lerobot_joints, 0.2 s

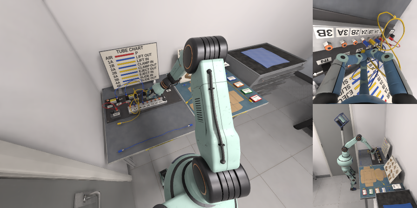R joints 12 43 98 63 54 -135, 553 64 102, 18 69 -70, 18 68 71, 0, tips 0 -3 140, 10 2 144, -10 2 144. Torso joints 315. Base. Head -20 53. Camera 38 185 709, 56 -21 -80, -34 -94 0
{"j1.pos": 11.9, "j2.pos": 42.6, "j3.pos": 98.1, "j4.pos": 63.3, "j5.pos": 54.3, "j6.pos": -135.1, "grip.pos": 0, "thumb_x.pos": 0.0, "thumb_y.pos": -2.8, "thumb_z.pos": 139.8, "index_x.pos": 10.0, "index_y.pos": 2.2, "index_z.pos": 143.8, "middle_x.pos": -9.7, "middle_y.pos": 1.8, "middle_z.pos": 143.9, "t1.pos": 315.1, "forward.pos": 0.0, "left.pos": 0.0, "turn_left.pos": 0.0, "pan.pos": -20.1, "tilt.pos": 53.1}

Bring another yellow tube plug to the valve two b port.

{"j1.pos": 11.9, "j2.pos": 43.7, "j3.pos": 98.2, "j4.pos": 64.2, "j5.pos": 53.6, "j6.pos": -136.6, "grip.pos": 22, "thumb_x.pos": 0.0, "thumb_y.pos": 14.9, "thumb_z.pos": 126.6, "index_x.pos": -23.2, "index_y.pos": -13.7, "index_z.pos": 113.3, "middle_x.pos": 24.0, "middle_y.pos": -14.2, "middle_z.pos": 113.3, "t1.pos": 315.1, "forward.pos": 0.0, "left.pos": 0.0, "turn_left.pos": 0.0, "pan.pos": -20.0, "tilt.pos": 53.1}
